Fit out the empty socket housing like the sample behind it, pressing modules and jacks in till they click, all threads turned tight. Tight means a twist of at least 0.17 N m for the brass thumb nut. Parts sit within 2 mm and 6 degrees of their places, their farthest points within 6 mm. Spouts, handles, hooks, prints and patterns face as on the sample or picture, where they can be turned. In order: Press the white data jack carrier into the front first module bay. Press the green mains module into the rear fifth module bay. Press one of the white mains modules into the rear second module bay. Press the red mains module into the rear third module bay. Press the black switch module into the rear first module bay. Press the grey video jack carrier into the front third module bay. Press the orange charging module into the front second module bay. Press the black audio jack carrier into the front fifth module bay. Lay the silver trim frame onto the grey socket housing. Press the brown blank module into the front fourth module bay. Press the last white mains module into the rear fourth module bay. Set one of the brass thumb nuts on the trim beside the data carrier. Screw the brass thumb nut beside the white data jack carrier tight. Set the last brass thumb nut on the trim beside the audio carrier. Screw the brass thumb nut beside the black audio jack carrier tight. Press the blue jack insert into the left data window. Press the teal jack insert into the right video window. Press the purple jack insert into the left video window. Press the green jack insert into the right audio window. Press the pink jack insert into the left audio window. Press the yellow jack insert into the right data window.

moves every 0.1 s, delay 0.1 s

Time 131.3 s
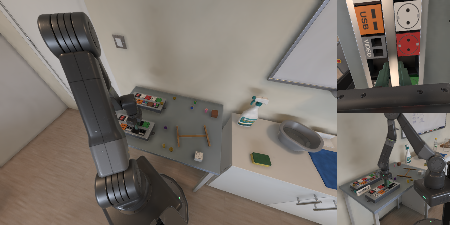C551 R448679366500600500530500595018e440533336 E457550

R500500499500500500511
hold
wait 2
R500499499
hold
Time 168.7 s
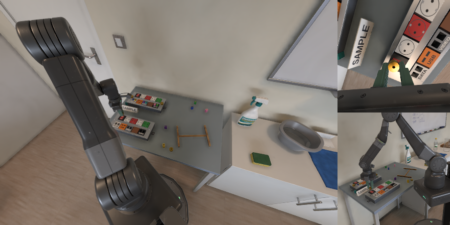C551 R417670385501600500527500404022e427535333 E457550

R479506487500486500500
R487507491500490500500
R495504496500495501500
hold
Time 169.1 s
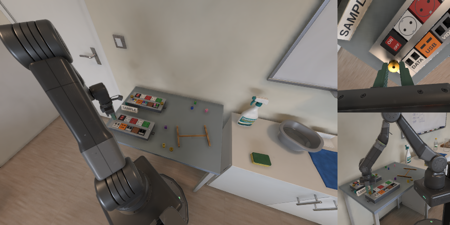C551 R407672379500600500546500411022e421536330 E457550

R501499499500500500500
hold
R500500499
R500502499
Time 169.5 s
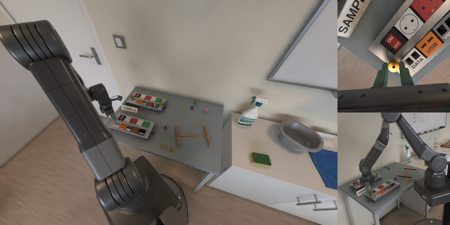C551 R406673379500600500548500412022e420536330 E457550

R500503500
R500504500
R501504499
R501504499
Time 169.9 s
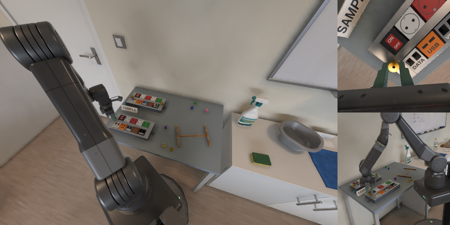C551 R406674379500600500548500412022e420538331 E457550

R500503499
R501502498
hold
hold
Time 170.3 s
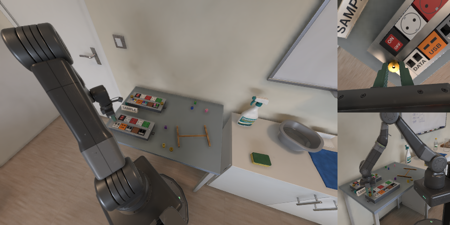C551 R406675379500600500548500412022e419538332 E457550

R500499499
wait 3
R501500499500522500506
R501501499500544500500
R501501499500552500500
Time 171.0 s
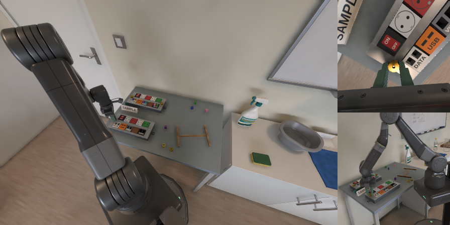C551 R406675379500600500527500404022e419538332 E457550

R501501499500552500500
R501501498500553500500
R501501498500553500500
R501501498500553500500
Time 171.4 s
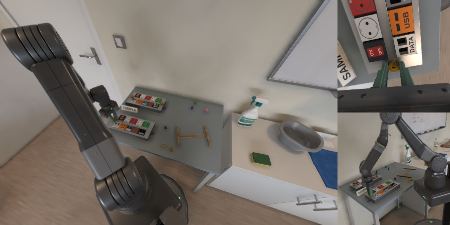C551 R406675379500600500450500413023e419538332 E457550

R501501498499553500500
R501501498499552500500
R501501498500552500500
R501501498500553500500
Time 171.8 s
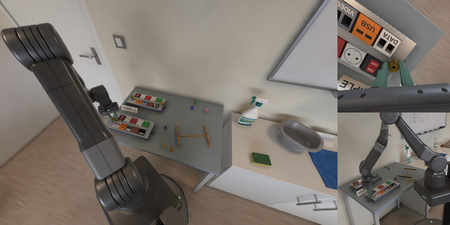C551 R406675379500600500403500474023e419538332 E457550

R501501498500553500500
R501501499500553500500
R501501499500553500500
R501501499500553500500
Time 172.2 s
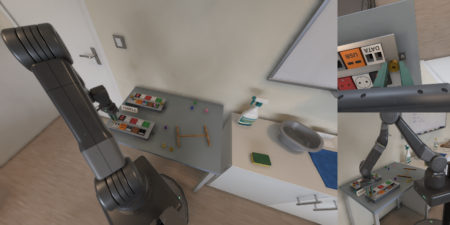C551 R406675379500600500414500551023e419538332 E457550

R500501499500553500500
R500501499500553500500
R501501499500552500500
R501501499500552501500
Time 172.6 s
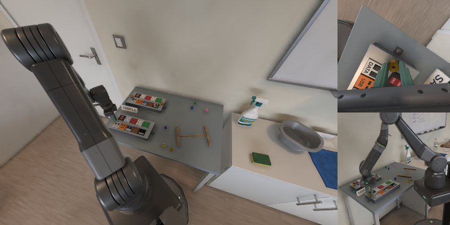C551 R406676379500600500476500597023e419538332 E457550

R501501499500553500500
R501501499500553500500
R501501498500549500510
R501501498500531500507
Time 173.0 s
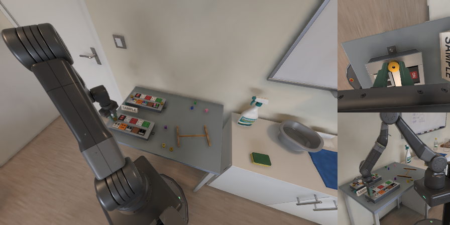C551 R406676379500600500551500586023e419538332 E457550

R501501499500511500500
R500500499
hold
hold
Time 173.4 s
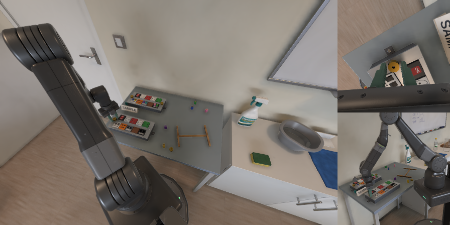C551 R406676379500600500566500575030e419538332 E457550

hold
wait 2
R500500499500477500500
R500500499500454500500
R501499500500446500500
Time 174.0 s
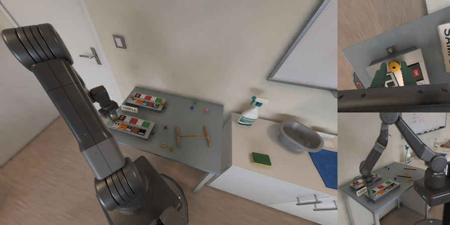C551 R406676379500600500547500588030e419538332 E457550

R501499500500445500500
R500499499500445500500
R500500499500445500500
R500500499500445500500
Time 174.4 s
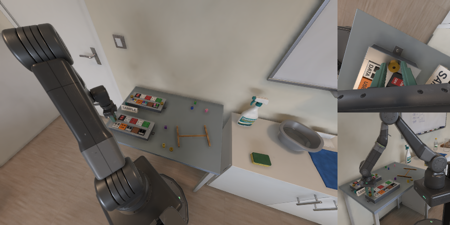C551 R406676379500600500467500594030e419538332 E457550

R501500499500445500500
R501499499500445500500
R500499499500445500500
R500499499500445500500
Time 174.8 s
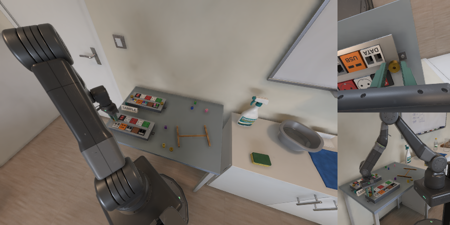C551 R407676379500600500408500539030e419538332 E457550

R500500499500445500500
R501500500500445500500
R501500500500445500500
R500499499500445500500
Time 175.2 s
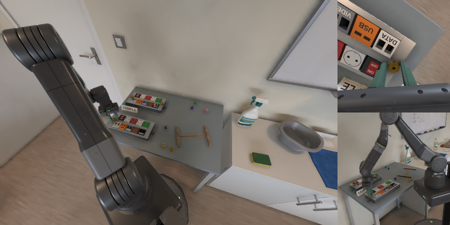C551 R406676379500600500409500459030e419539332 E457550

R500499499500445500500
R500499499500445500500
R501500499500445500500
R500500499500445500500
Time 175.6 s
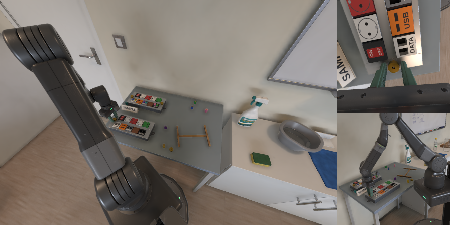C551 R406676379500600500469500405030e419539332 E457550

R500500499500445500500
R500499499500445500500
R501499499500445500500
R501499500500445500500
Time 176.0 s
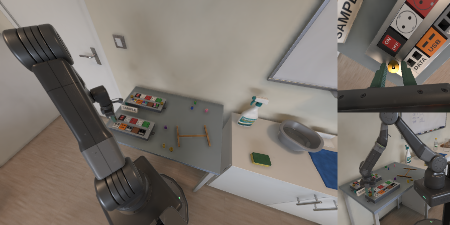C551 R406676379500600500549500413030e419539332 E457550

R500500500500445500500
R500500499500445500500
R500499499500445500500
R501499499500445501500
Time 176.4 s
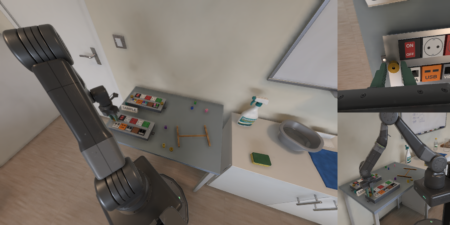C551 R406676379501600500597499477030e419539332 E457550

R500499499500449501500
R500499499500468500500
hold
hold
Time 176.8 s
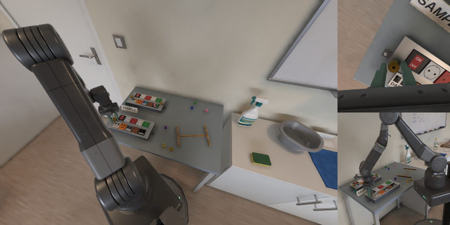C551 R406676379500600500594500535030e419539332 E457550

R501500499501500500489
hold
hold
R500499500
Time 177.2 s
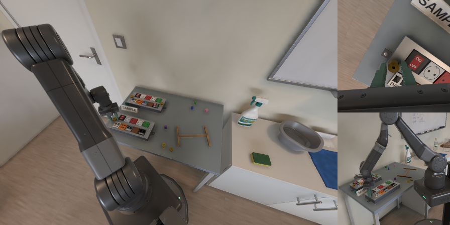C551 R406676379500600500593499535030e419539332 E457550

hold
hold
R500499500500500500495
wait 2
R500499500500523501500
R500499500500546501500
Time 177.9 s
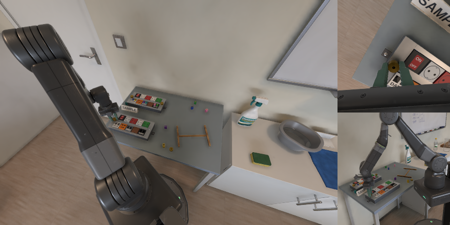C551 R406676379501600500595499532023e419539332 E457550

R501499500500554500500
R501499500500555500500
R501499500500556500500
R501499500500556500500
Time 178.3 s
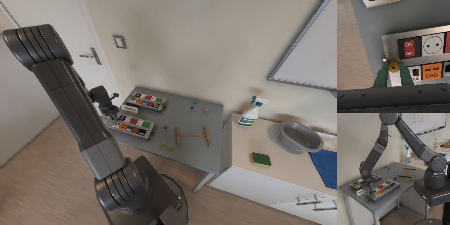C551 R406676379500600500589500454023e419539332 E457550

R501499500500556500500
R501499500500556500500
R501499500500556500500
R502499499500556500500
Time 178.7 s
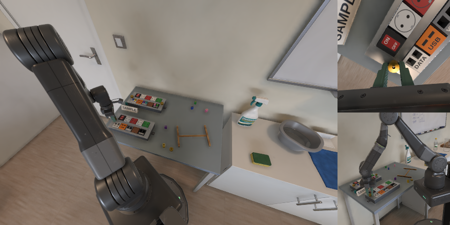C551 R406676379500600499526499403023e419539333 E457550

R502499499501555500500
R502499499500555500500
R502499499500556500500
R502499499500556499500
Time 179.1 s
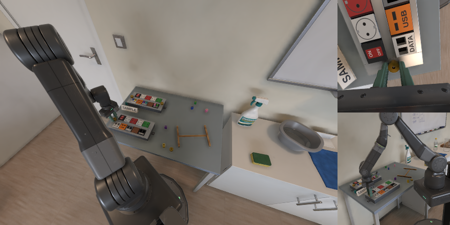C551 R406677379500600500447499415023e419539333 E457550

R501499499500556499500
R501499499500556500500
R501499499500555500500
R501499499500555499500
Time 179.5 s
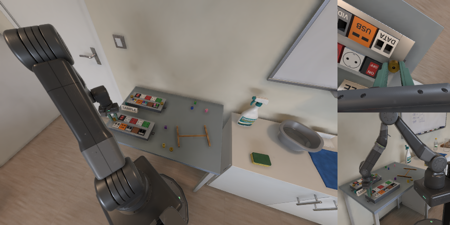C551 R406677380500600500400500493023e419539333 E457550

R501499499500555500500
R501499499500555500500
R501499499500555500500
R500499499500555500500
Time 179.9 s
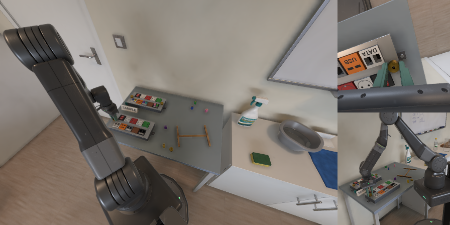C551 R406677380500600500421500561023e419539333 E457550

R500499499500555500500
R500499499500555500500
R500499499500555500500
R500499499500555500500
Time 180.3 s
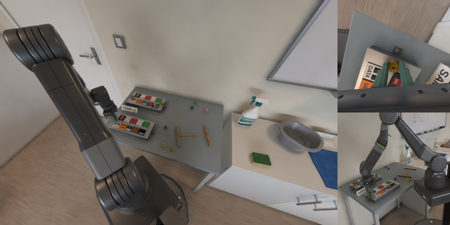C551 R406677379500600500491500600023e419539333 E457550

R500499500500555500500
R500499500500551500510
R500499500500532500507
hold
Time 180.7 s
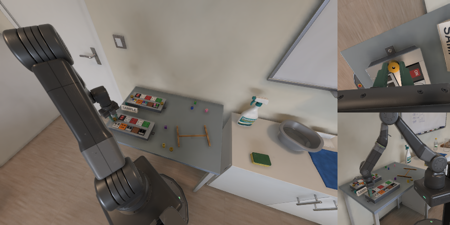C551 R407677379500600500562500578023e419539333 E457550

hold
hold
hold
hold
hold
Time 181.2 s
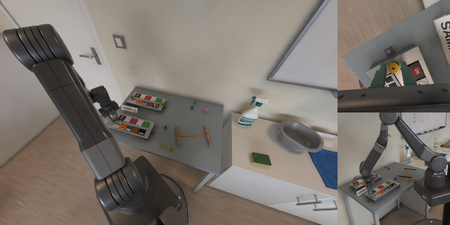C551 R406677380500600500565500576030e419539332 E457550

hold
R500499499500477500500
R500499499500454500500
R500499499500446500500
R501499499500446500500
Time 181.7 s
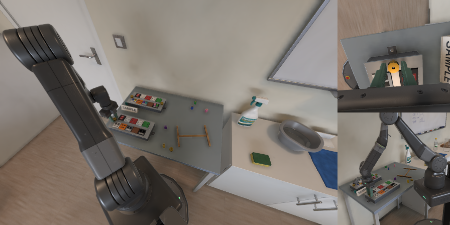C551 R406676379500600500527500596030e419539332 E457550

R501499499500445500500
R500499499500445500500
R500499499500445500500
R500499499500445500500
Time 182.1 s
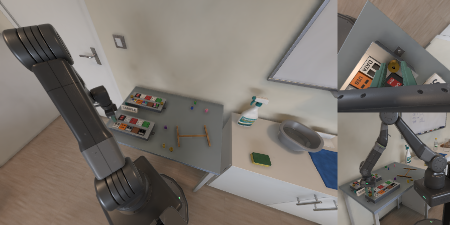C551 R406676379500600500448500585030e419539332 E457550

R501500499500445500500
R500500499500445500500
R500499499500445500500
R500499499500445500500
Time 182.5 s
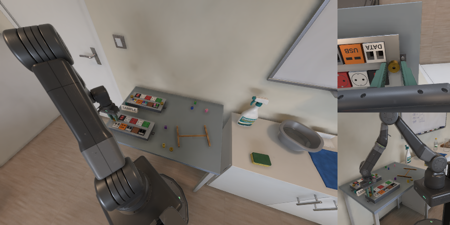C551 R406676379500600500402500519030e419539332 E457550

R501499499500445500500
R501499499500445500500
R500499499500445500500
R500499499500445500500
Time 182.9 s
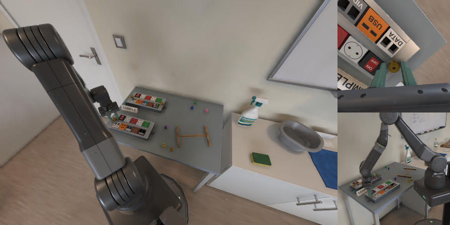C551 R406676379500600500420500441030e419539332 E457550

R500500500500445500500
R501500500500445500500
R501499499500445500500
R500499499500445500500
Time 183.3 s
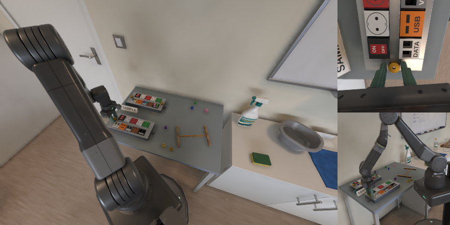C551 R407676379500600499489499401030e419539333 E457550

R500499499501445500500
R500499499501445500500
R500499499500445500500
R501499499500445500500
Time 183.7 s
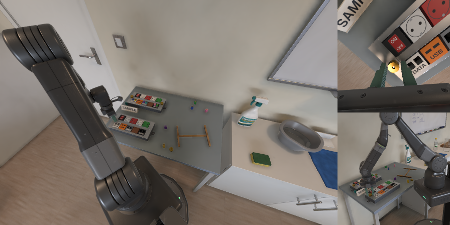C551 R406676379500600500566500425030e419539332 E457550

R501500499500445500500
R500499499500445500500
R500499499500445500500
R500499500500449500500
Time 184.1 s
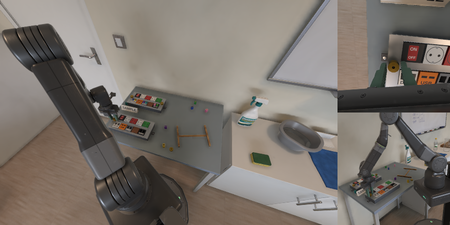C551 R406676379500600500600500498030e419539332 E457550

R501500500500468500500
hold
R500499499
R500499499500500500489
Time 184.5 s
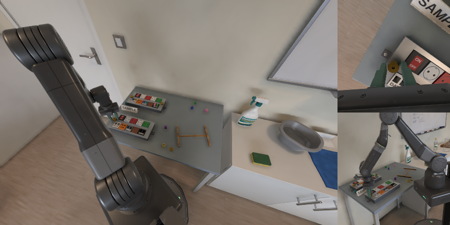C551 R406676379500600500593500536030e419539332 E457550

hold
hold
hold
hold
hold
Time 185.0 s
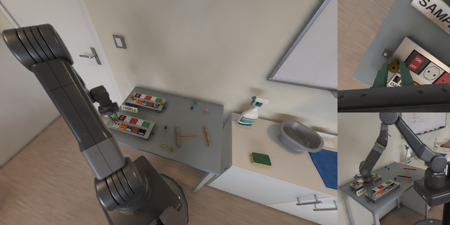C551 R406676379500600500593500536023e419539332 E457550

R501499499500500500494
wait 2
R501499499500523500500
R501499499500546500500
R501499499500555500500
R501499499500555500500
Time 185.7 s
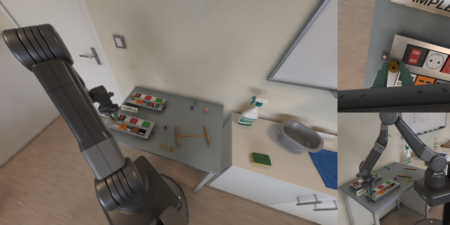C551 R406676379500600500600500493023e419539332 E457550

R501499499500555500500
R501499499500555500500
R501499499500555500500
R501499499500555500500
